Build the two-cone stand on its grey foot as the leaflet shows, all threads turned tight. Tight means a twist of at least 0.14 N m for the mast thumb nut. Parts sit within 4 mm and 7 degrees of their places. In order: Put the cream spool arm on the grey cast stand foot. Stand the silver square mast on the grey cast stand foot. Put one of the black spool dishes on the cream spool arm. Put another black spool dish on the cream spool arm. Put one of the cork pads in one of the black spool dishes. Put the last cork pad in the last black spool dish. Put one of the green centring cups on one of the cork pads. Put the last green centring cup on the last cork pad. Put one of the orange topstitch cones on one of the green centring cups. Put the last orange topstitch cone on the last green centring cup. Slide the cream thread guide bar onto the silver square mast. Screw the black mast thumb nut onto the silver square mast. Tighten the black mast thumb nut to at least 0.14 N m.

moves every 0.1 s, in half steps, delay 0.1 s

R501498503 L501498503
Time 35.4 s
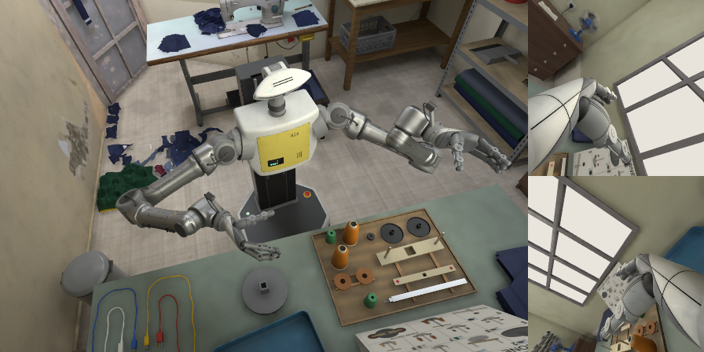C553 R490700354599492510510505401104t509490633i525612635m507613635r489613631e362733402 L631673385510497401401487491104t509510633i525388635m507387635r489387631e638747455

R501496503 L501496503
R499490502e501492498 L499490502e500494500
R498480504e501484498 L499482502e500484500
R498472504e501474498 L500472504e500476500
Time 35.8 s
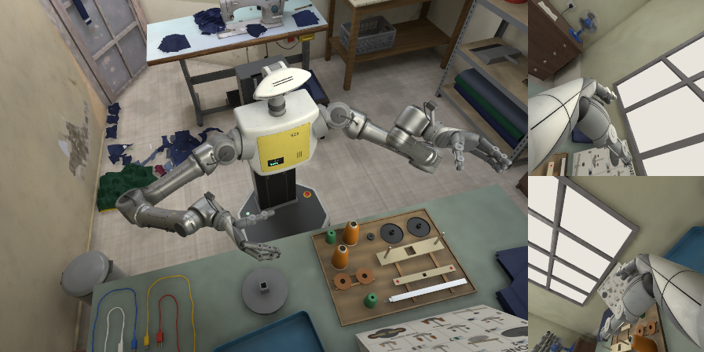C553 R490699354599492510510505401104t509490633i525612635m507613635r489613631e362732402 L631672385510497401401487491104t509510633i525388635m506387635r489387631e638746455

R501466503e502468496 L500466504e498470499
R501456503e502460496 L499456502e498460499
R501450503e502456496 L499450502e499454497
R498446504e502452496 L501446503e500452496
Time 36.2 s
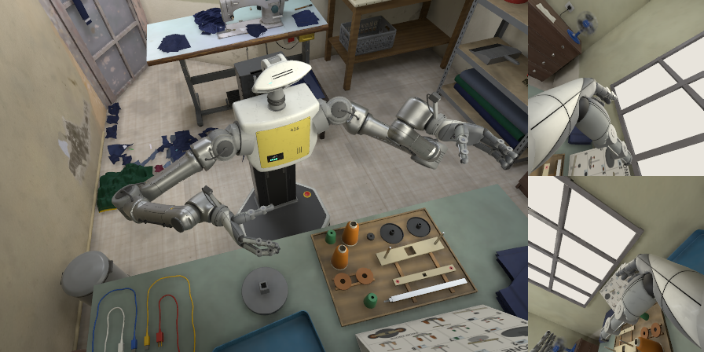C553 R490691354599492510510505401104t509490633i525612635m507613635r489613631e362725402 L631664385510497401401487491104t509510633i525388635m506387635r489387631e638739454

R499448502e503454495 L501448503e500454496
R499456502e502460496 L500456504e498460499
R501456503e502460496 L498456504e500460500
R501458503e502460496 L499458502e500462500
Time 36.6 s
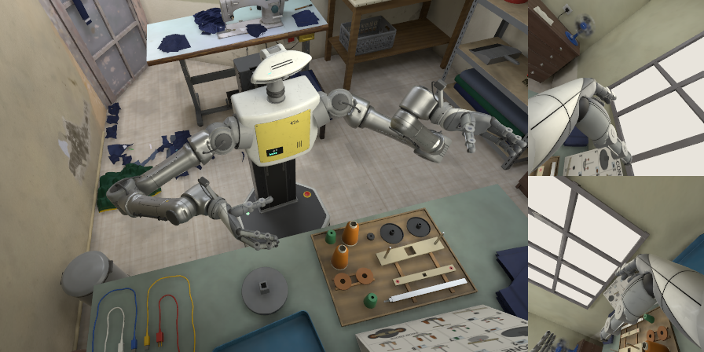C553 R490681354599492510510505401104t509490633i525612635m507613635r489613631e362716401 L631654385510497401401487491104t509510633i525388635m506387635r489387631e638729454

R501460503e502462496 L501460503e500462500
R499462502e501466498 L501462503e498466499
R498460504e501464498 L501460503e498464499
R498460504e501464498 L498458504e498462499
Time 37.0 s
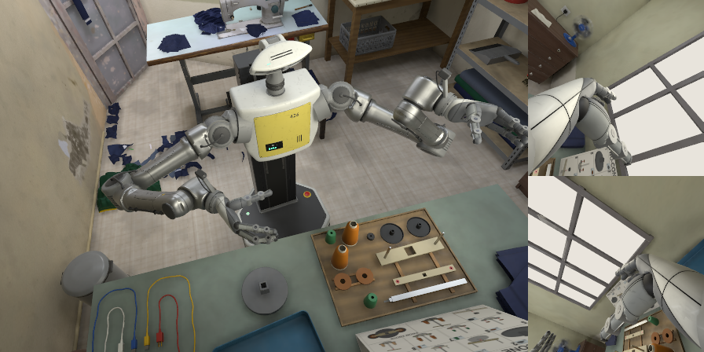C553 R490672354599492510510505401104t509490633i525612635m507613635r489613631e363707401 L631646385510497401401487491104t509510633i525388635m507387635r489387631e638721454

R500460504e502462496 L498458504e499462502
R501454503e502458496 L498456504e500458500
R501454503e502458496 L501456503e500460500
R499456502e502460496 L501456503e498460499
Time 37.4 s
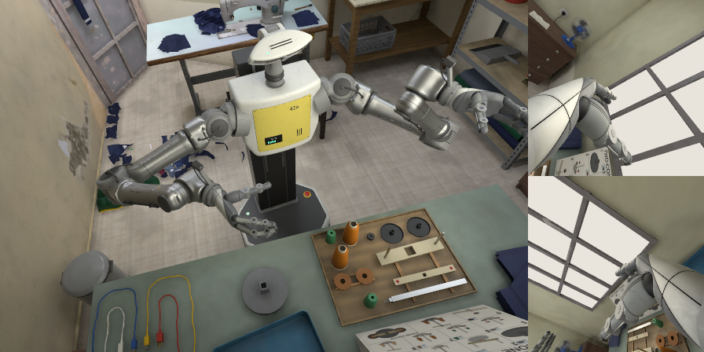C553 R490664354599492510510505401104t509490633i525612635m507613635r489613631e362699401 L631637385510497401401487491104t509510633i525388635m507387635r489387631e638713454

R499456502e502460496 L501454503e498458499
R499456502e502460496 L498456504e500460500
R500458504e502460496 L498458504e500460500
R500460504e502462496 L501460503e500464500
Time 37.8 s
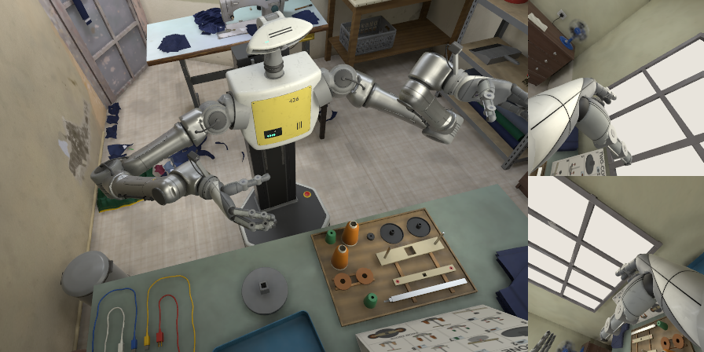C553 R490655354599492510510505401104t509490633i525612635m507613635r489613631e362690401 L631629385510497401401487491104t509510633i525388635m507387635r489387631e638704454

R501460503e502464496 L501460503e498464499
R501458503e504462497 L501458503e498462499
R499456502e502458496 L498456504e500458500
R498458504e502462496 L498458504e500462500
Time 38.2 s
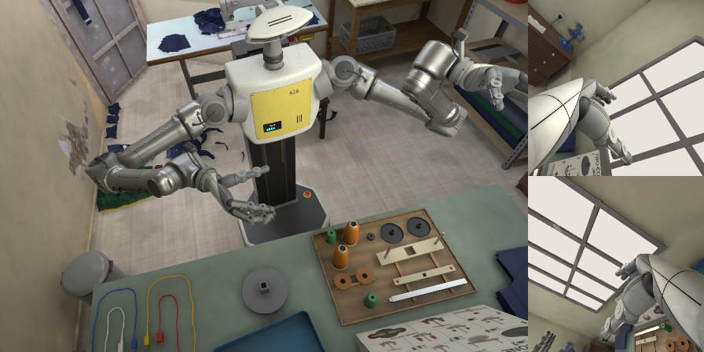C553 R490647354599492510510505401104t509490633i525612635m507613635r489613631e363682401 L631620385510497401401487491104t509510633i525388635m507387635r489387631e638696454

R500458504e502464496 L500460504e498464499
R500456504e504462497 L501458503e498462499
R501456503e502460496 L501456503e500460500
R501458503e502460496 L499458502e500460500
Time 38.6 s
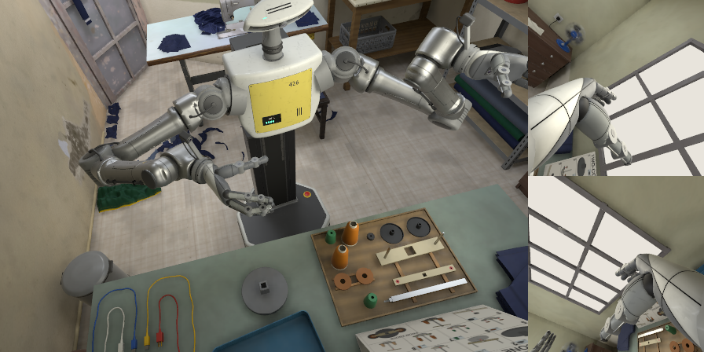C553 R490638354599492510510505401104t509490633i525612635m507613635r489613631e362673401 L631612385510497401401487491104t509510633i525388635m507387635r489387631e638687454

R499460502e501462498 L498460504e500462500
R498460504e501464498 L500460504e498464499
R498462504e501464498 L501460503e499464502
R500466504e503466499 L501466503e498468504
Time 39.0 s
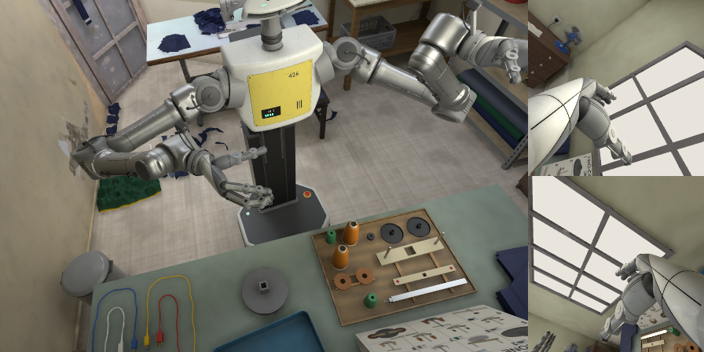C553 R490630354599492510510505401104t509490633i525612635m507613635r489613631e362665401 L631604385510497401401487491104t509510633i525388635m507387635r489387631e638679454

R501474503e503472499 L500474504e499476506
R501482503e504484497 L500484504e500486504
Re504494496 L499492502
hold
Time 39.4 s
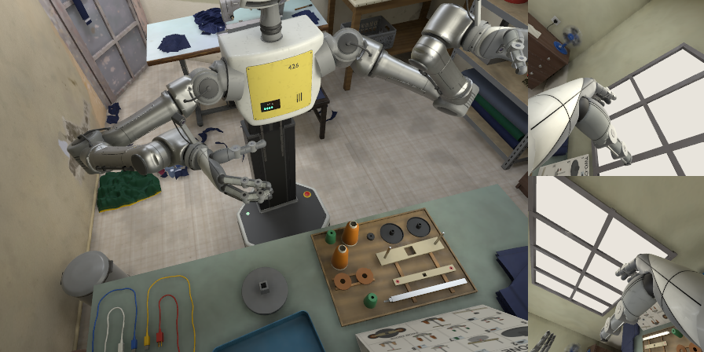C553 R490626354599492510510505401104t509490633i525612635m507613635r489613631e362659402 L631599385510497401401487491104t509510633i525388635m507387635r489387631e638673455

hold
hold
hold
hold
B498499494
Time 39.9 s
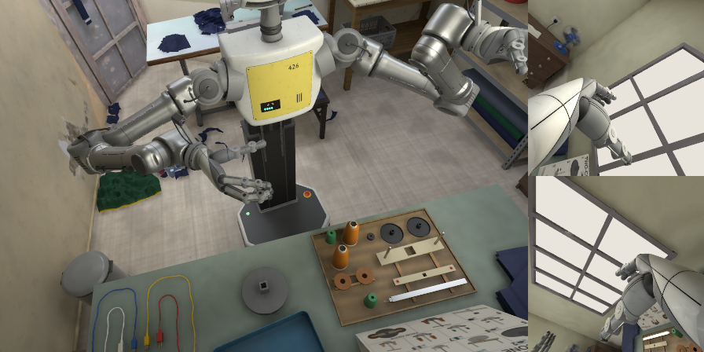C553 R490626354599492510510505401104t509490633i525612635m507613635r489613631e362659402 L631599385510497401401487491104t509510633i525388635m507387635r489387631e638673455

B496497482
B493495469
B490493457
B486491446
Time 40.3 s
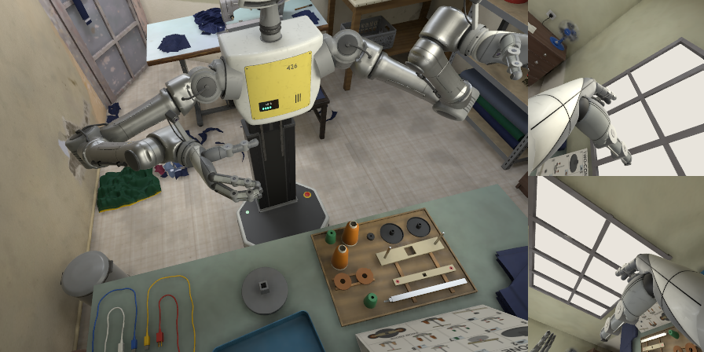C553 R483626355600493505505505400104t509490633i525612635m507613635r489613631e357659409 L625599379505497400401487495104t509510633i525388635m507387635r489387631e634673449

B484490437
B482489430
B481488424
B480488420
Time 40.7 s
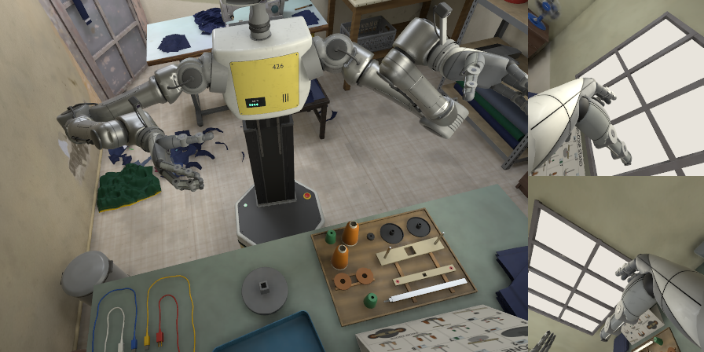C553 R452626364599492488488505401104t509490633i525612635m507613635r489613631e338659439 L597599363488497401402487513104t509510633i525388635m507387635r489387631e619673430

B479488419
L501498504 B480488420
B481488424
B482489430
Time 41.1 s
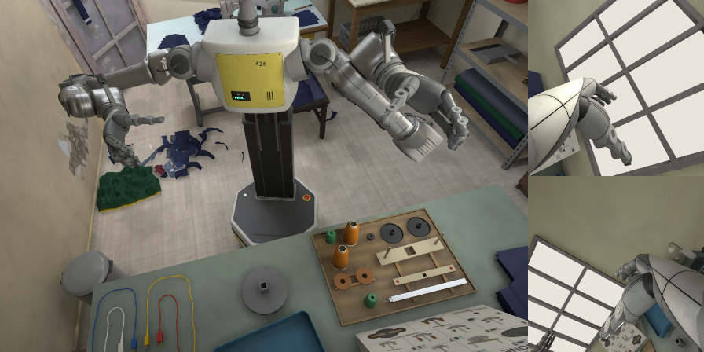C553 R416626382593492465466505406104t509490633i525612635m507613635r489613631e322659481 L556599349465497406407487535104t509510633i525388635m507387635r489387631e593673409

B484490438
B487492447
B490493458
B493495470
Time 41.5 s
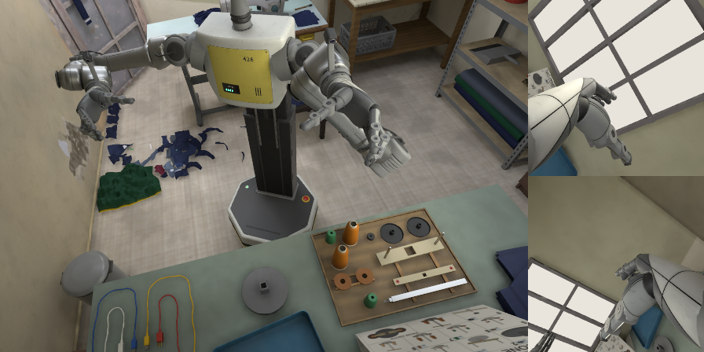C553 R391626403586492449449505414104t509490633i525612635m507613635r489613631e317659517 L523599345449497414415487551104t509510633i525388635m507387635r489387631e570673397

B496497484
hold
hold
hold
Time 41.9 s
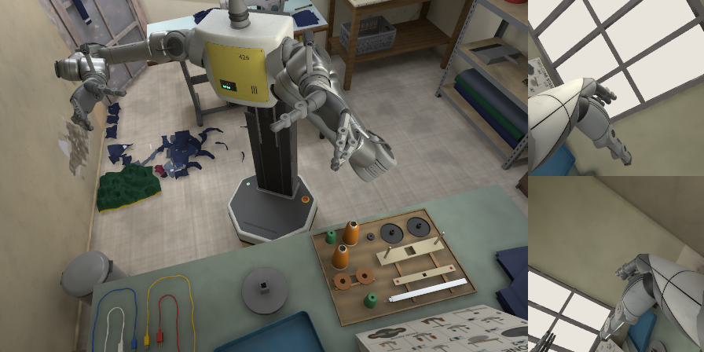C553 R384626411582492444444505417104t509490633i525612635m507613635r489613631e316659529 L512599344444497417418487556104t509510633i525388635m507387635r489387631e562673394

hold
hold
hold
hold
